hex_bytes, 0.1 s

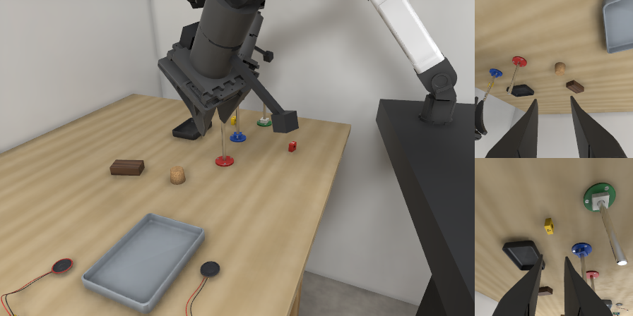R 0 279 844, -32 90 -31, 74 4 -67, 28. L -39 198 461, -34 80 50, -69 15 -71, 42. Camera 366, -1 49 87, 100 2 0

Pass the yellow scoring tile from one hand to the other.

8267CB8327937DC7979FC77F79989A85E79F85D707
